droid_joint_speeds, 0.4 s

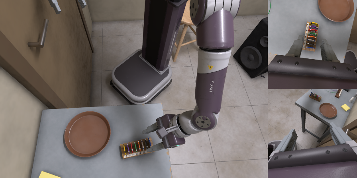R joints 4 10 66 91 91 53 -6, 386 -28 283, 19 79 -58, 96 -2 29, 94. L joints 51 74 36 32 -122 -48 -126, 490 492 104, 55 -33 -77, -51 -86 0, 52. Torso joints 890. Camera 618 548 751, -31 -33 -89, -72 69 0

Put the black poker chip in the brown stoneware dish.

[0.00, 0.00, 0.00, 0.00, 0.00, 0.00, 0.00, 0.00, 0.00, 0.03, -0.02, -0.02, 0.00, 0.00, 0.00, 0.45, 0.000]
